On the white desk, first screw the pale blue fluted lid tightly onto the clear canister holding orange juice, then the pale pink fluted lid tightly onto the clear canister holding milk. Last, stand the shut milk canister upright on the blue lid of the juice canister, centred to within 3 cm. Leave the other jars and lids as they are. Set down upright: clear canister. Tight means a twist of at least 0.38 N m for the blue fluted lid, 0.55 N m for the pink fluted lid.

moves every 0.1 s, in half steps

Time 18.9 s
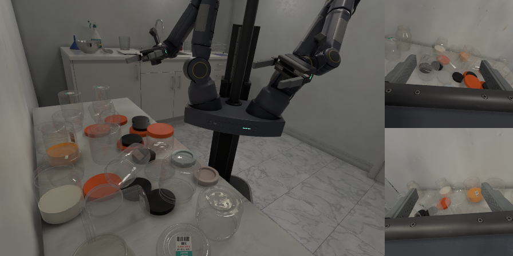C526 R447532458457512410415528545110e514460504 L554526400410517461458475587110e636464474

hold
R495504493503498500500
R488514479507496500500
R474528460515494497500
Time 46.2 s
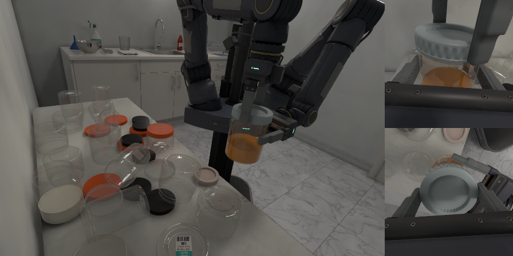C526 R539545365500600499556501583093e498481433 L536555363415507447447499585090e614482417

R501500504502546499500
R500500503500542500500
R501500504500526500500
L500496500500494500500
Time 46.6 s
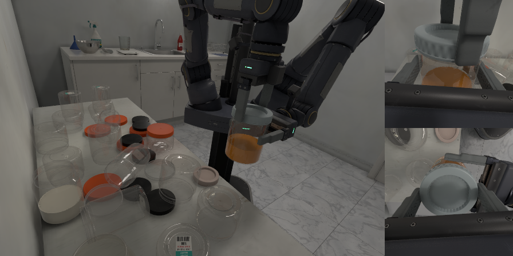C526 R539545365500600500572500569093e500481433 L536555363415507447447500585090e614482417

R500500503500506500500
hold
L502496499500494500520
hold
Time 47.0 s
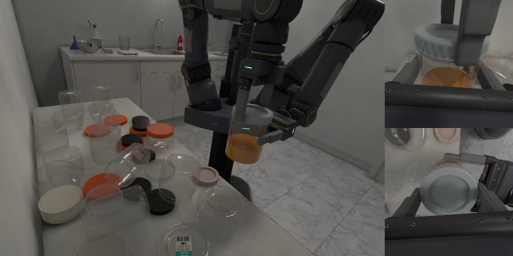C526 R539545365500600500572500569093e500481433 L536555363416507447447500585090e614482417

L500496500
hold
R500498503500504500500
hold
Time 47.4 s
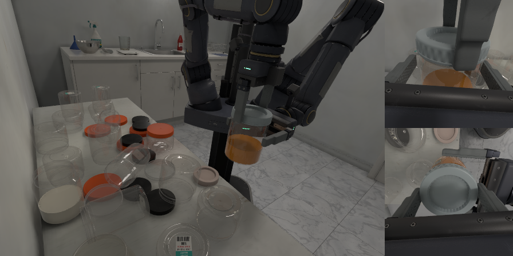C526 R539546365500600500574500567093e500481433 L536555362417507445445500584110e614482417

R498494501 L502500503
R487494492 L514500512
R470494485 L529500521
R439492479500504500500 L550498533500502500500
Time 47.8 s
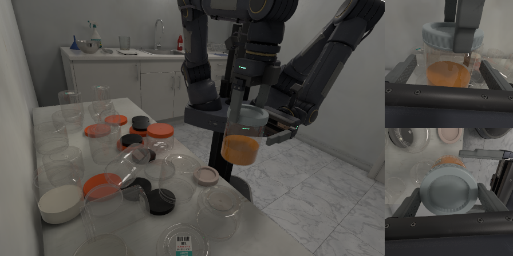C526 R534545363500600500574500567093e499481432 L541555365417507445445500583110e616481418

R409492481500510500500 L565498540500506500500
R391490501500520500500 L568498535500512500500
R381492522498528501500 L569498525500520500500
R382494534498532501500 L563496517500526500500
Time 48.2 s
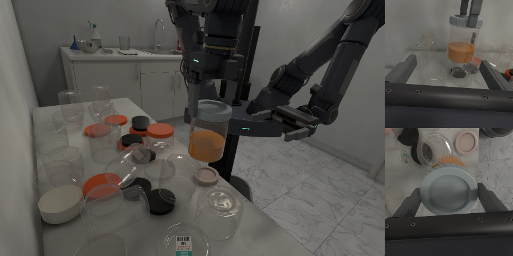C526 R510544363500600500584500554093e489480437 L556555372411507454454500589110e625479423

R380496538500532500500 L562498513500528500500
R386498536500530500500 L557498509500526500500
R381498536500532500500 L557498509500526500500
R384496537500532500500 L557496512500528500500
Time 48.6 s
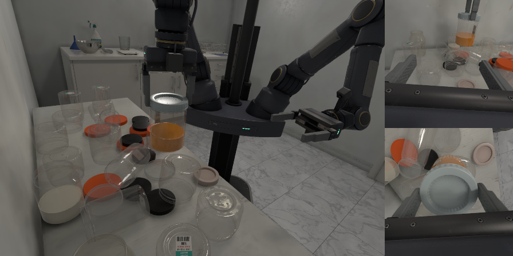C526 R485544371500600500595500532093e478476448 L568554373404507473473500596110e632480424

R383494538501532502500 L557498512500528500500
R383494538501532502500 L558498510500528500500
R383496538500532500500 L558498510500526500500
R384496537500532500500 L546498510500520500500
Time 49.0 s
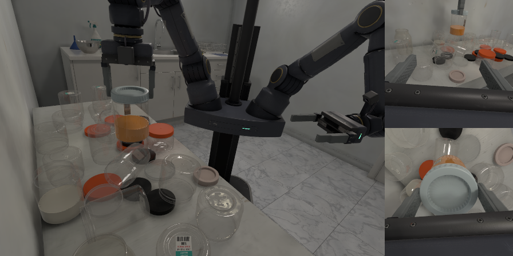C526 R459544379500600500600500508093e471474455 L581554375401507492492499600110e636483422

R381496536500534500500 L532498507498516501500
R381498536498532501500 L517498503
R384496537498530501500 L506498501500502500500
R384494537501532502500
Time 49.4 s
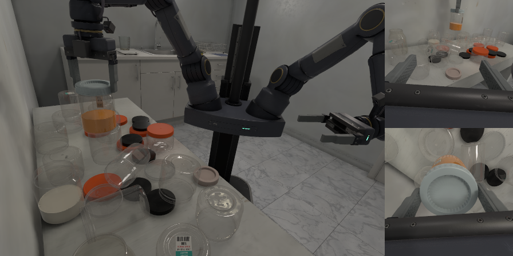C526 R434544386500600500599500484093e466476458 L584554376400507498498500600110e637485421

R381496536501534502500 L500498503
R381498536501532502500
R389500536498530501500e453540492
R402516532498528501500e446546496
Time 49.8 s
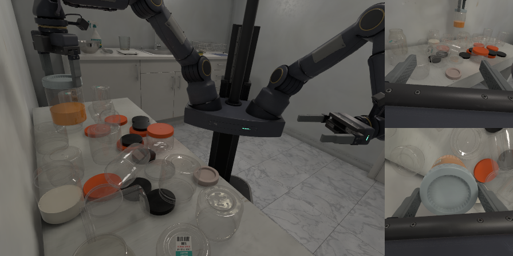C526 R408545394500600500592500461093e457483457 L584554376400507498498500600110e637485421

R422538525500522500500e450546498
R454562515500512500500e461536503
R483578507
R502580503
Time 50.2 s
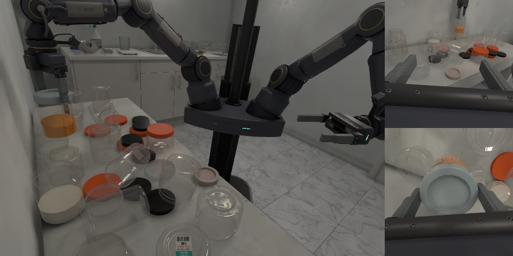C526 R400559396500600500589500454093e449491457 L584554376400507498498500600110e637485421

R504580502
R504584502
R501580502
R501564502
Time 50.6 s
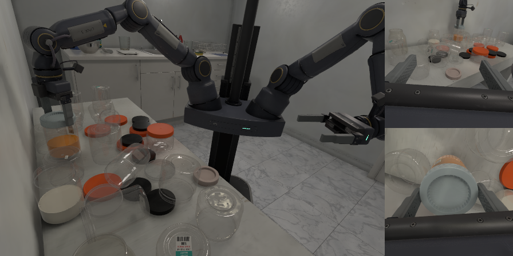C526 R400578396500600500589500454093e446495456 L584554376400507498498500600110e637485421

R503546500
R504526502
R502516503
R500506503
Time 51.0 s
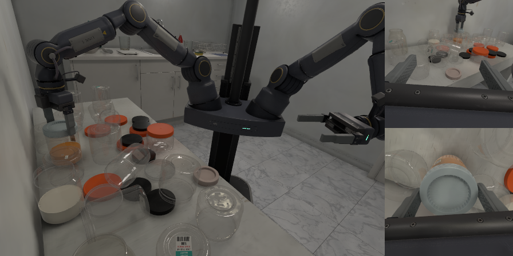C526 R400584396500600500589500454093e444498455 L584554376400507498498500600110e637485421

hold
hold
R501502502500500500517
hold
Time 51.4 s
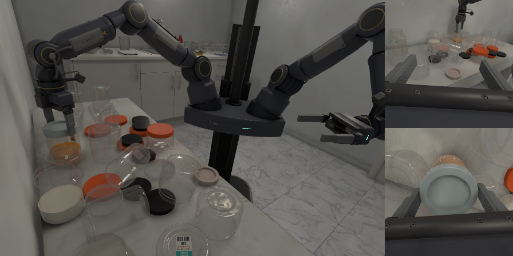C526 R400584396500600500589500454093e444498455 L584554376400507498498500600110e637485421

hold
hold
R502494503
R502480503
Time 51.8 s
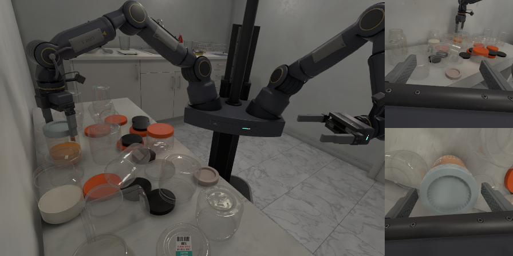C526 R400584397500600500589500454110e444498455 L584554376400507498498500600110e637485421

R504462502
R508440501502494503500
R515430497505484507500
R524444486510460515500
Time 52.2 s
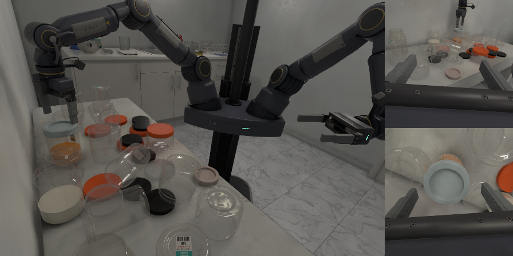C526 R402572396496600502593504462110e447493456 L584554376400507498498500600110e637485421

R533470477516438523500
R539488468521424527500
R539492465522416528500
R541494464521416530500
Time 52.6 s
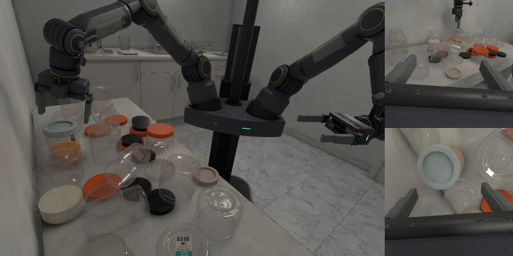C526 R410569388473596508594525521110e454488453 L584554376400507498498500600110e637485421

R541492461522416531500
R541494461522416531500
R542494459521416530500
R543492457521416530500
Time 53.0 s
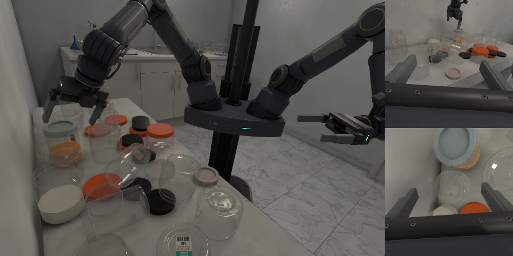C526 R419568379449586498555535576110e461484451 L584554376400507498498500600110e637485421

R546492454522416531500
R545492456521418530500
R547494455522418528500
R548492454522416528500
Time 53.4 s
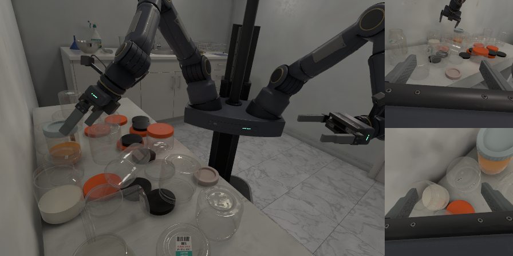C526 R429567369439575475491525597110e465481450 L584554376400507498498500600110e637485421

R548494454521418530500
R544500455519422528500
R537512455517428525500
R514530454513446518500
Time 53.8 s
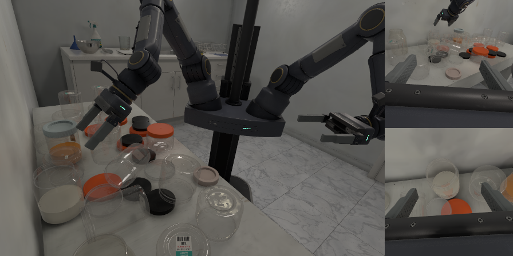C526 R438568359446569452437504577110e466480450 L584554376400507498498500600110e637485421

R493546456508466511500
R483546468503486505500
R483532480
R490516492
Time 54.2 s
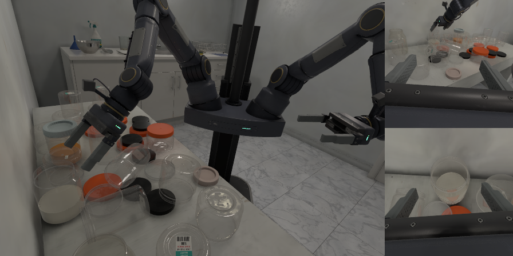C526 R435577352448568449429500571110e464487443 L584554376400507498498500600110e637485421

hold
R500498503
hold
R498500501
R492508496
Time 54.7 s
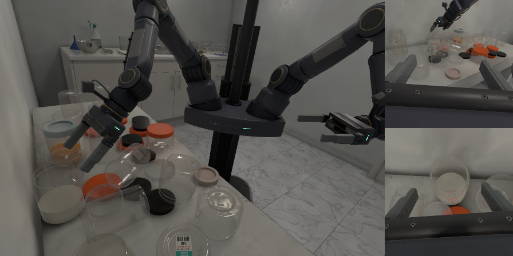C526 R434578352448568448430500571110e463487443 L584554376400507498498500600110e637485421

R484518487500498500500
R472530478
R465540471
R468540471
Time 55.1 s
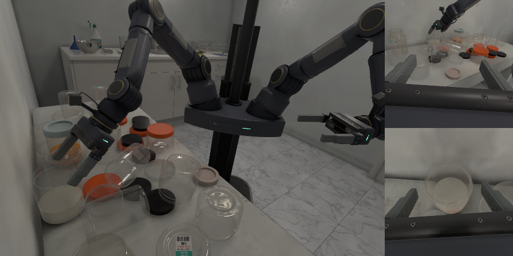C526 R428585346449569448429500570110e461494438 L584554376400507498498500600110e637485421

R473532475
R482522481
R488516486
R494508495
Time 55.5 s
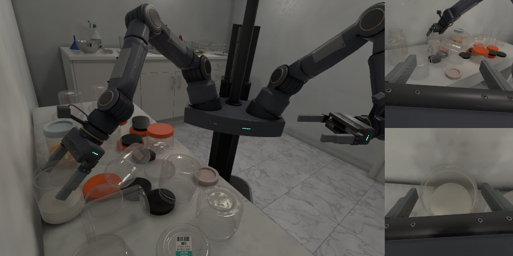C526 R424590342449568448429500570110e460500434 L584554376400507498498500600110e637485421

hold
hold
R500496503500500500460
R500498503500500500460
R501498502500502500460
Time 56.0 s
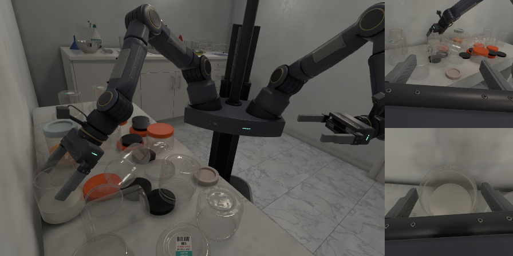C526 R424590342449568448429500570110e459501434 L584554376400507498498500600110e637485421

hold
R501498502498500501460
R500498503498500501490
R500498503500500500490
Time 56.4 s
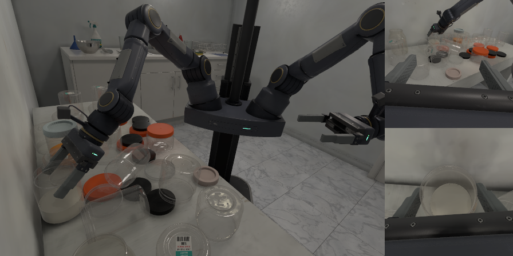C526 R424590342448568448429500571091e460501434 L584554376400507498498500600110e637485421

R501498502500500500490
R501498502500500500490
hold
hold
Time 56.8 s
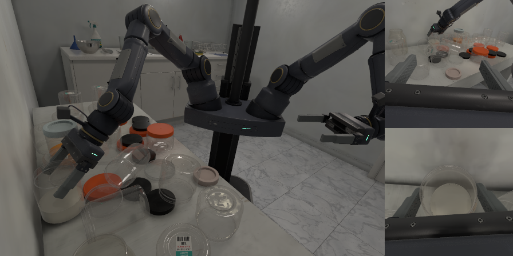C526 R424590342448568449429500571091e460501434 L584554376400507498498500600110e637485421

hold
hold
hold
hold
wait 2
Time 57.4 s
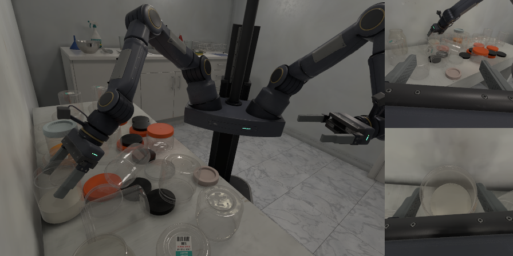C526 R424590342448568449429500571091e460501433 L584554376400507498498500600110e637485421

R501482502
R501462502
R502430503
R505406504
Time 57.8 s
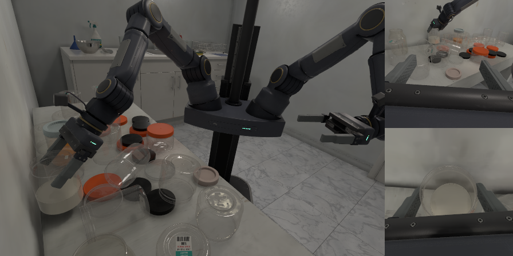C526 R424580342448569449429500571091e460497436 L584554376400507498498500600110e637485421

R504394502
R507394503
R516394506498496501500
R536404509498494501500
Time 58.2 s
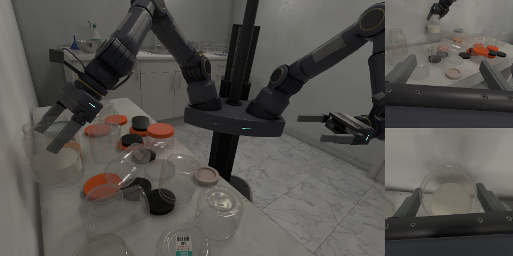C526 R427558343449568448428500570091e461488445 L584554376400507498498500600110e637485421

R565430516498490501500
R590460520500486500500 L501498502
R604482523500484500500
R605494522500484500500
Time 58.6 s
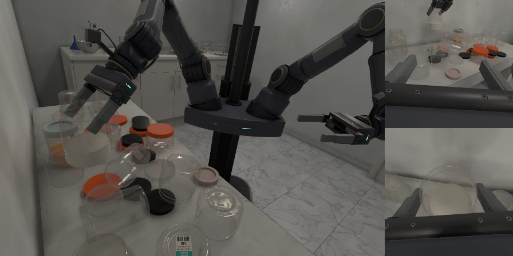C526 R447551347455568443421500562091e466479452 L584554376400507498498500600110e637485421

R605498522500482500500
R609498524499482498500
R608498525499484498500
R608500525500484500500
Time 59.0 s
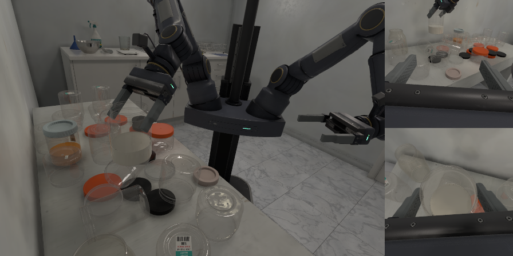C526 R470551352463568437414500551091e471474455 L584554376400507498498500600110e637485421

R606498523500482500500
R606498523500482500500
R605498524500484500500e514498492
R606498523500482500500e516500489
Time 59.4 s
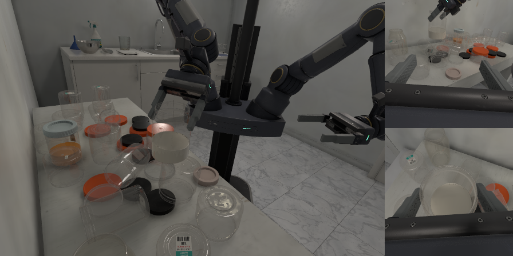C526 R493551356471568433408500540091e475472455 L584554376400507498498500600110e637485421

R606498523500482500500
R609498524500482500500
R608498525500484500500
R606498526499484498500
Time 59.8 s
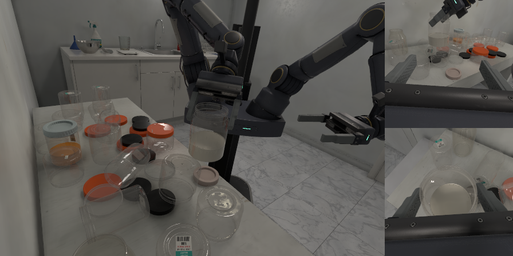C526 R516551361479568430404500528091e480472452 L584554376400507498498500600110e637485421

R606498526499482498500
R605498524500482500500
R608498525500482500500
R605498524500484500500
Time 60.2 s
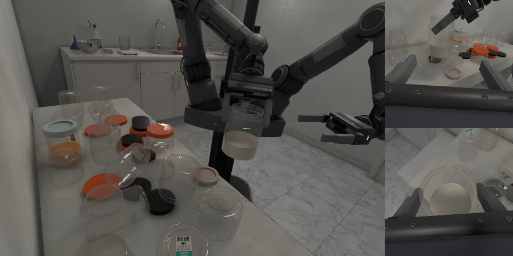C526 R539551366489568428401500515091e488472447 L584554376400507498498500600110e637485421

R608498525500482500500
R605498524500482500500
R603496526499482498500
R595496524499484498500
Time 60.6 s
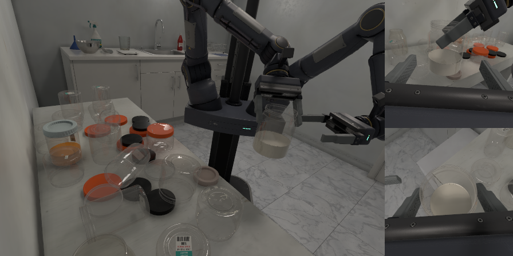C526 R562551371498568427400500502091e498474442 L584554376400507498498500600110e637485421

R569498518500490500500
R545498512500492500500
R520496508
L497498502
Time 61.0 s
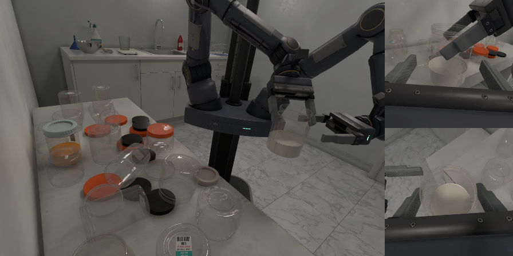C526 R571551373502568427400500497091e504475439 L584554376400507498498500600110e637485421

hold
hold
hold
hold
